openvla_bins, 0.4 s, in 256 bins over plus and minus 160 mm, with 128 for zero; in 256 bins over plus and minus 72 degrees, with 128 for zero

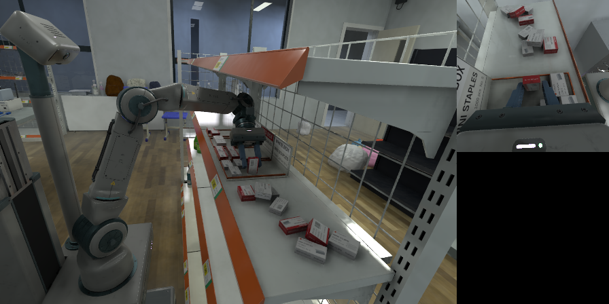R 75 37 698, 12 92 -37, -97 4 -22, 38. Base. Camera 1280, 5 -92 -38

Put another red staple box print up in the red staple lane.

128 129 128 128 128 128 51 128 128 128
